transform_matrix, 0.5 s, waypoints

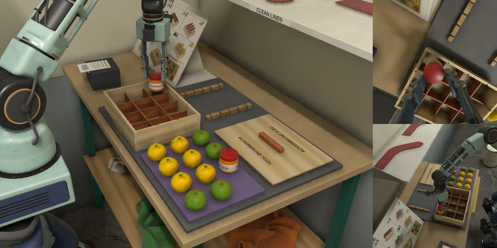R 498 342 133, -1 0 -100, 69 -72 -1, 48. Base. Camera 3 -767 700, 41 74 -54, 87 -49 0
matrix: 0.721 0.693 -0.013 0.498 0.693 -0.721 -0.002 0.342 -0.011 -0.007 -1.000 0.133; gripper: 0.048
base: 0.000 0.000 0.000

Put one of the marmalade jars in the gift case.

matrix: 0.721 0.693 -0.002 0.499 0.693 -0.721 0.000 0.348 -0.002 -0.001 -1.000 0.128; gripper: 0.042
